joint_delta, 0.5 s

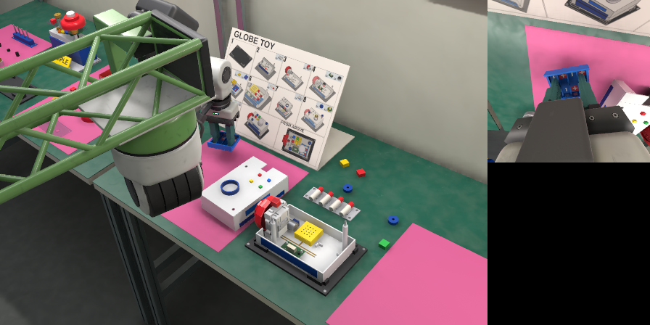R joints -80 73 89 57 -75 -81 -6, 737 444 59, 0 1 -100, 48 -88 -1, 37. Torso joints 448. Base. Camera 25 -686 1068, 43 64 -64, 78 -62 -8

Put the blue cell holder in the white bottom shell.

R438532529793487443533496 T499 B500500500
